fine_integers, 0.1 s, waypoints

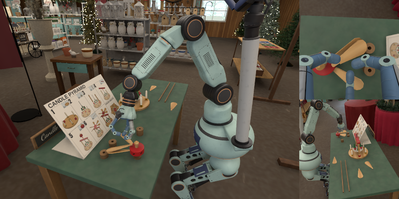R 442 250 107, 16 44 -88, 74 -65 -19, 28, tips 0 -28 133, 12 7 127, -19 14 131. Base. Camera 292 836 624, 4 -88 -47, -100 -6 2
44210,24993,10728,-25249,-10760,-4621,2761,0,-2795,13334,1228,666,12678,-1916,1360,13147,0,0,0

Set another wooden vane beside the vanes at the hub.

40509,15536,11362,-27404,-11590,-4155,5284,0,-3478,13588,2881,1652,13524,-3049,1883,13589,10,64,0
